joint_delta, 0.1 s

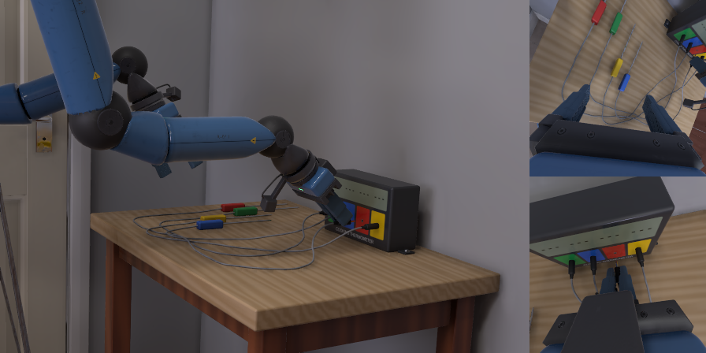R joints 2 10 80 1 -44 -1, 661 -238 59, 72 -2 -69, -3 -100 0, 11. L joints -25 -6 118 2 -85 -139, 452 34 123, 41 -22 -88, 20 -92 33, 94. Torso joints 794. Base. Camera -309 -1465 384, 54 83 -16, 84 -54 5

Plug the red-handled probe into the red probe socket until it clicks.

R500506491500503500489 L500500500500500500500
